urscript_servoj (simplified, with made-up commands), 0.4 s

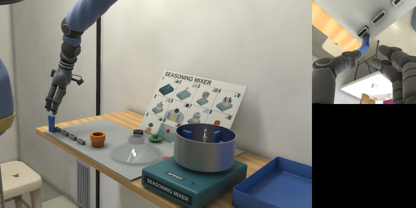R joints 102 -1 -126 87 -35 16 -20, 747 267 130, -4 32 -95, -92 -39 -10, 26, tips 0 -16 176, 15 38 178, -15 26 178. Torso joints 844. Base. Camera -327 -744 523, 87 43 -25, 45 -89 5
servoj([1.7888, -0.0255, -2.1952, 1.5144, -0.6177, 0.2751, -0.3506])
rq_move(211)
set_thumb([0.000, -0.016, 0.176])
set_index([0.015, 0.038, 0.178])
set_middle([-0.015, 0.026, 0.178])
set_torso([0.844])
set_base([0.000, 0.000, 0.0000])

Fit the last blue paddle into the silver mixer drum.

servoj([1.7755, -0.0463, -2.2125, 1.4953, -0.6207, 0.2682, -0.3749])
rq_move(212)
set_thumb([0.000, -0.025, 0.177])
set_index([0.015, 0.023, 0.178])
set_middle([-0.015, 0.023, 0.178])
set_base([0.000, 0.000, -0.0004])
